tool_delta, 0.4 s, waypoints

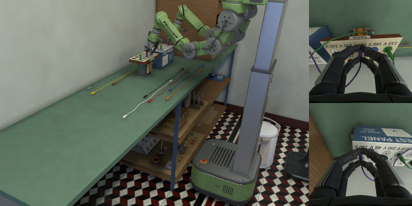R 148 560 2272, -30 95 13, -39 0 -92, 0, tips 18 -4 147, 18 6 149, -18 6 147, -18 -5 147. L -17 563 1951, -27 95 17, -54 0 -84, 0, tips 18 4 148, 18 -7 148, -18 -7 148, -18 9 148. Base. Camera 742, 1 44 90, 100 -3 0

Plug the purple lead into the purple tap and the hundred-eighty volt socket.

R506501519500504500500t500524486i500463475m500466479r500535477 L506500515500504500500t500490495i500516493m500518493r500481493 B500500500
